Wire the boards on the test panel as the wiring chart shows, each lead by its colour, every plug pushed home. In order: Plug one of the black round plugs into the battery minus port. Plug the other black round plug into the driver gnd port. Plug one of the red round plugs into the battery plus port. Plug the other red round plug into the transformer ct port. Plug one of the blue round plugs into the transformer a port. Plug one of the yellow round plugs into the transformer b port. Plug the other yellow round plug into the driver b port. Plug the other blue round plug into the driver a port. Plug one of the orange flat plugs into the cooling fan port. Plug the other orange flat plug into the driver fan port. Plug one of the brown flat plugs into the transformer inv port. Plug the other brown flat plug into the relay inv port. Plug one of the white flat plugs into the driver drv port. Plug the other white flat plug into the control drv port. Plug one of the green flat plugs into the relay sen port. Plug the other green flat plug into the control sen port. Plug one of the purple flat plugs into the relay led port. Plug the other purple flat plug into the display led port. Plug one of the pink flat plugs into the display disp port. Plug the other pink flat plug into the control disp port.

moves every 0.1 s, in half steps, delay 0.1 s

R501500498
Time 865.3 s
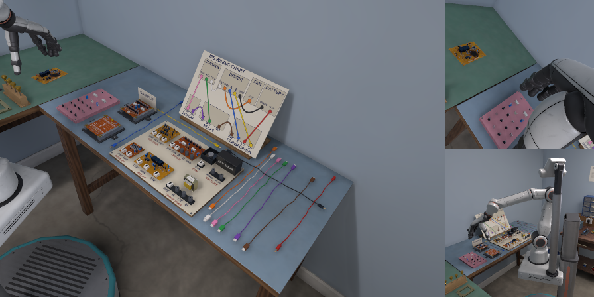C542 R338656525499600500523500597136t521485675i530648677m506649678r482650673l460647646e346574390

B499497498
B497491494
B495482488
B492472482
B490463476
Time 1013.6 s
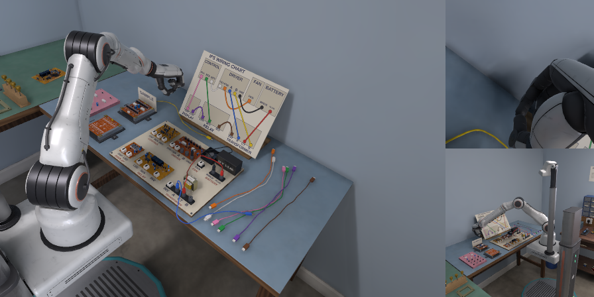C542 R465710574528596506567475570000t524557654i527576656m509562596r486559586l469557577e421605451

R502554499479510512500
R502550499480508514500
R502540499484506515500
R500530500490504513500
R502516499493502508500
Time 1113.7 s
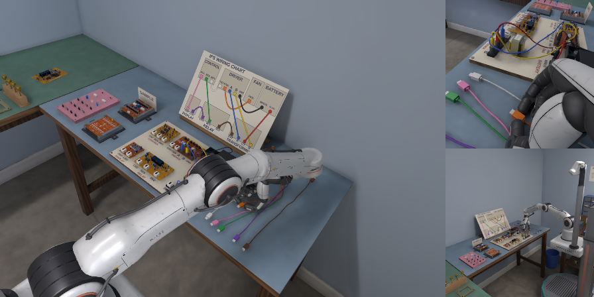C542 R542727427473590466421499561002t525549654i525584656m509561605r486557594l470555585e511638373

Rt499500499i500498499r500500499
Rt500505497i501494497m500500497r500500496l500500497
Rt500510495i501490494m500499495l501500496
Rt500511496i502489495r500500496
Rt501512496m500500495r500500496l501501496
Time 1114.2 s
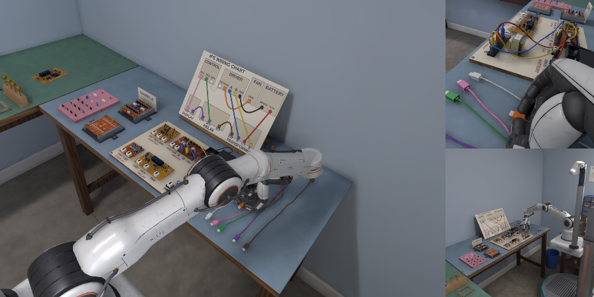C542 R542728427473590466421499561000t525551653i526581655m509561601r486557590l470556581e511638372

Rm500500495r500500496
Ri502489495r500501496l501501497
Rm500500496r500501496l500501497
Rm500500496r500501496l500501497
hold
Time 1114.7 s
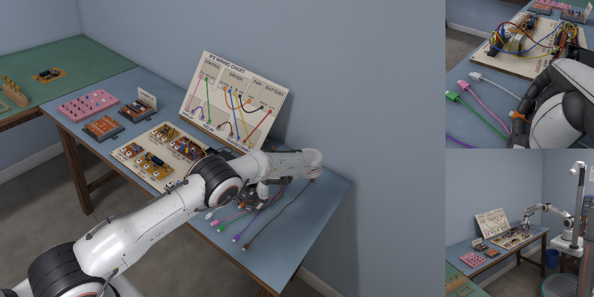C542 R542728427473590466421499561000t525552653i526581656m509561594r486558584l470557576e511638372

R496504498m500501497r499501497l500501497
R499496498
R499488498m500502498r499502498l500501498
R497478500t501510496i502490495m500502498r500502498
R497466500507510499500t501506498i501494497m500502498l500501499
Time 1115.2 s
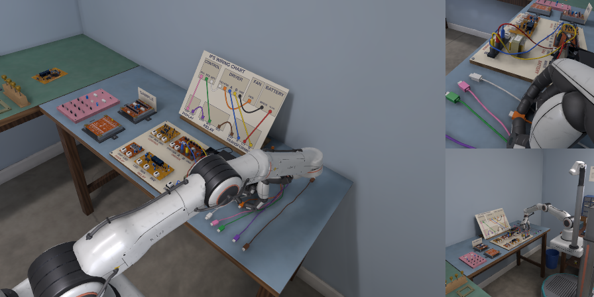C542 R542726427473590466421499561000t525552654i526581656m509563590r486559581l469559573e511638372

R498456501514520501500t501504499i501495498r500502498
R504448505520526499500t501505498
R503450510523528497500
R504448512523530494500
R504450515521528491500t501505498
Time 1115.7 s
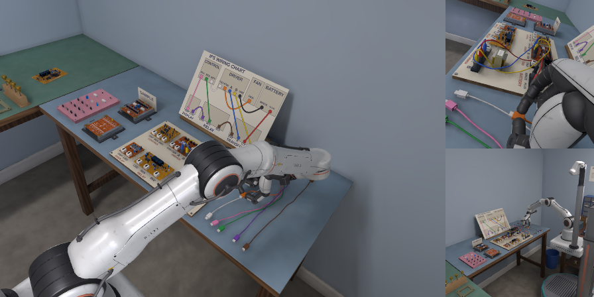C542 R542715430470594487435490575000t525551654i526581656m509564589r486561579l469560572e509621365

R503446516521528488500t501506498i501494497
R501446514520526484500t501507497i501493496
R500444510519526479500t502509496i502491495
R499444508518524478500t502510496i502490495
R499442508517522476500t502511495i502489494
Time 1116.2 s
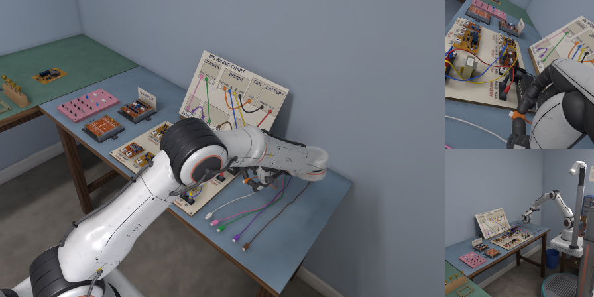C542 R544701436483598511454483587000t525552654i526581656m509564589r486561579l469560572e498600355

R501444507515522475500t502512495
R499444506514520473500i502488494
R497444505510518471500
R497442505510518468500
R497442505510516468500
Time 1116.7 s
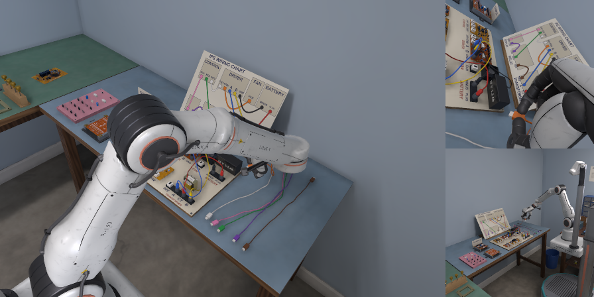C542 R546686439511597524467481592000t525552654i526581656m509564589r486561579l469560572e480583345

R497442505508516468500
R498442507506516467500
R498442507505514465500
R498442507505514465500
R496440508503514466500
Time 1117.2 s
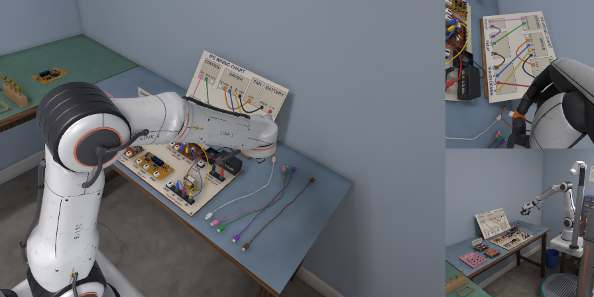C542 R548669441547585525476484596000t525552654i526581656m509564589r486561579l469560572e458574334

R498438510503514466500
R499436508501514466500
R498440507500514469500
R499440508500514469500t503511495i502489494
R499446508499512473500t503512495i502488493
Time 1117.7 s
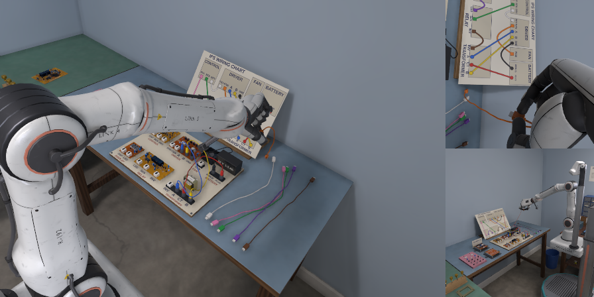C542 R549653443570568519485489598000t525552654i526581656m509564589r486561579l469560572e449572327

R501450507500512477500t503511495i502489494
R499452506499512480500t502510496i502490495
R499458506497510484500t502508497i502491496
R499460506496510485500t502507498i501493497
R498464504497510487500t502505498i501495497
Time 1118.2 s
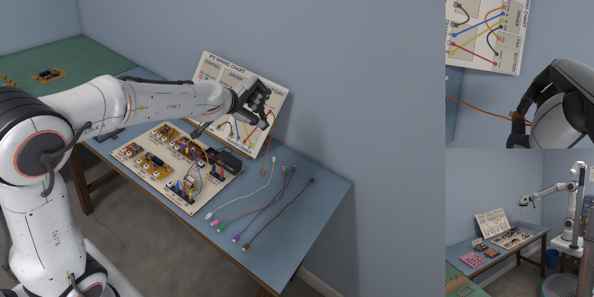C542 R549640444583554509494493600000t525552654i526581656m509564589r486561579l469560572e445571325

R500464503497510487500
R501462504497512487500
R499464506498512488500t501505498
R499466506497512490500
R501466504497512490500
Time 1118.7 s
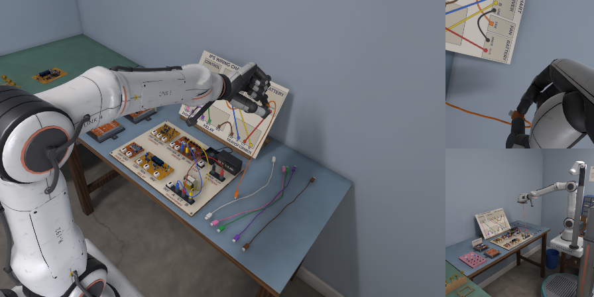C542 R550631445589545499504496600000t526552654i526581656m509564589r486561579l469560572e445571326

R501466504497512490500
R501462504497512490500
R501452507497518490500
R502442509495524491500
R502436512497526493500t501506498i501494497
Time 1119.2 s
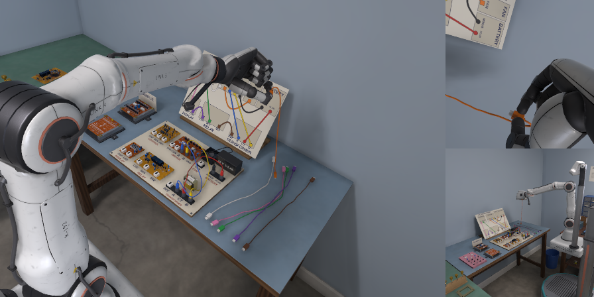C542 R550619446592537484518498598000t526552654i526581656m509564589r486561579l469560572e446572330

R502434509496530495500t501505498
R502432509497532497500t501507498i501493497
R503434510500532500500t501508497i501492496
R503434510503532503500t502509496i502491495
R503440507505530506500t502511496i502490495
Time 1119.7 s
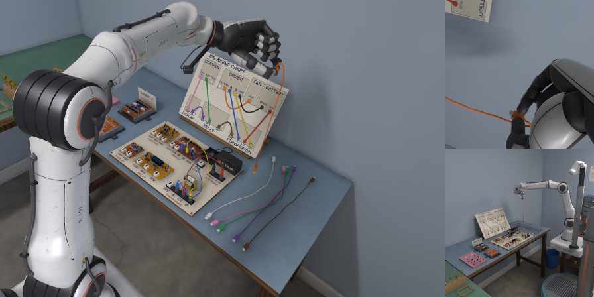C542 R551600449582536456547500588000t526552654i526581656m509564589r486561579l469560572e452576348

R504444505509528508500t502512495i502488494
R504450505512524508500
R501470502507514505500
hold
hold
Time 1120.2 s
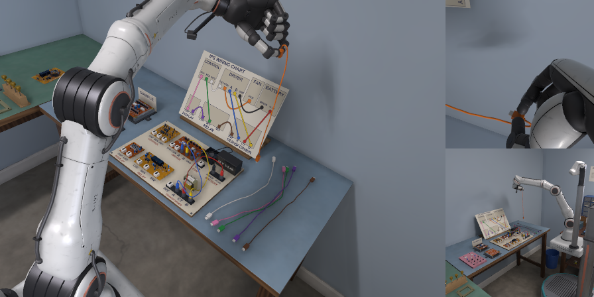C542 R550591450571545446561499579000t526552654i526581656m509564589r486561579l469560572e455582361

Rt502508496i502491495
Rt502505498i501495497
hold
R501498494t501505498
R502498493
